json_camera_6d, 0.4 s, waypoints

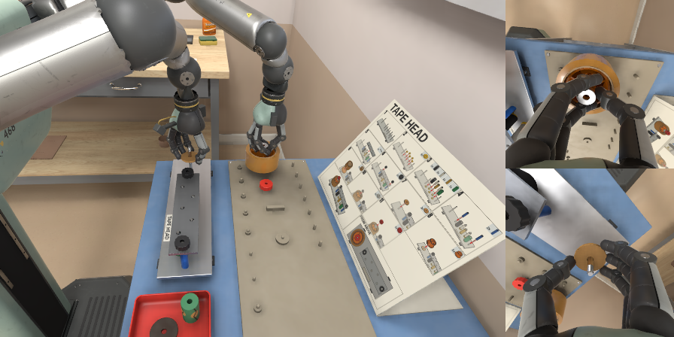R -172 -39 840, -6 77 63, -78 -43 45, 44, tips 0 -30 144, 23 24 146, 0 31 146, -23 22 146. L 34 -63 881, -12 78 62, 99 1 17, 20, tips 0 16 145, 23 8 142, 0 -22 147, -23 7 143. Base. Camera 583, 7 -77 -63
{"right": {"position": [-0.172, -0.039, 0.840], "rotation": [-0.619, 0.464, -0.634, -0.783, -0.430, 0.450], "gripper": 0.044, "thumb": [0.000, -0.030, 0.144], "index": [0.023, 0.024, 0.146], "middle": [0.000, 0.031, 0.146], "ring": [-0.023, 0.022, 0.146]}, "left": {"position": [0.034, -0.063, 0.881], "rotation": [-0.123, -0.626, 0.770, 0.986, 0.013, 0.168], "gripper": 0.020, "thumb": [0.000, 0.016, 0.145], "index": [0.023, 0.008, 0.142], "middle": [0.000, -0.022, 0.147], "ring": [-0.023, 0.007, 0.143]}, "base": [0.000, 0.000, 0.000]}

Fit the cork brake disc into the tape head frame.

{"right": {"position": [-0.174, -0.009, 0.864], "rotation": [-0.619, 0.462, -0.635, -0.783, -0.433, 0.448], "gripper": 0.029, "thumb": [0.000, -0.023, 0.143], "index": [0.023, 0.022, 0.145], "middle": [0.000, 0.024, 0.145], "ring": [-0.023, 0.023, 0.146]}, "left": {"position": [0.034, -0.063, 0.881], "rotation": [-0.123, -0.629, 0.768, 0.986, 0.012, 0.168], "gripper": 0.006, "thumb": [0.000, 0.003, 0.140], "index": [0.023, 0.008, 0.142], "middle": [0.000, -0.001, 0.139], "ring": [-0.023, 0.006, 0.143]}, "base": [0.000, 0.000, -0.001]}
